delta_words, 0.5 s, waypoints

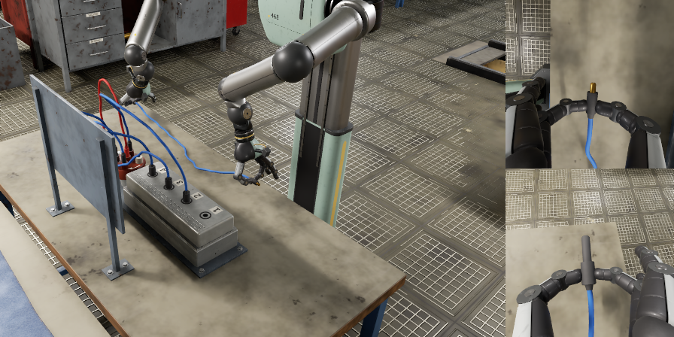R -432 911 1868, -32 80 52, 77 -10 63, 14, tips 0 -18 128, 23 74 146, 0 13 130, -23 81 143. L 49 915 1340, 23 96 -18, -75 5 -66, 8, tips 0 16 128, 23 -74 146, 0 -10 130, -23 -84 143. Base. Camera 1838, 3 54 84, 100 -5 0

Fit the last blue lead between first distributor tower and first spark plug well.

R right 2 up 6 near 2 tipaway 0 close 14t500509496i500502499m500486492r500497502 L left 2 up 6 away 1 tipaway 0 close 8t500491495i500498499m500514492r500506502 B500500500
